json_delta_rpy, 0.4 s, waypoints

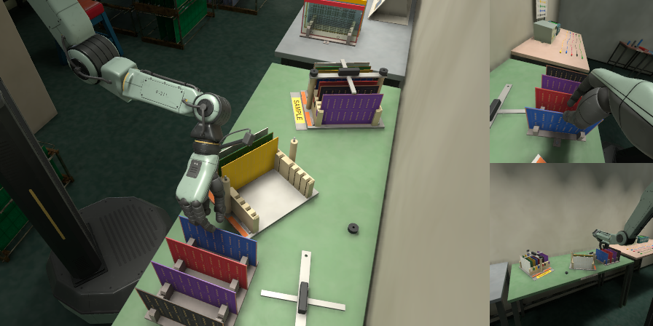R 258 -590 171, 8 -33 -94, -92 -38 5, 4, tips 20 40 149, 22 73 150, 8 53 90, -13 49 80. Base. Camera 64 -1045 901, 36 58 -73, 85 -53 -1

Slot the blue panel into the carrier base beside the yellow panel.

{"arm": {"position": {"x": 0.4, "y": 0.6, "z": -20.5}, "rotation": {"roll": 0.0, "pitch": 0.0, "yaw": 0.1}, "grip": 0.02, "thumb": {"thumb_x": 0.0, "thumb_y": 3.0, "thumb_z": -1.0}, "index": {"index_x": 0.0, "index_y": -2.0, "index_z": -1.0}, "middle": {"middle_x": -0.1, "middle_y": 0.1, "middle_z": -0.7}, "ring": {"ring_x": 0.0, "ring_y": 0.0, "ring_z": 0.1}}}
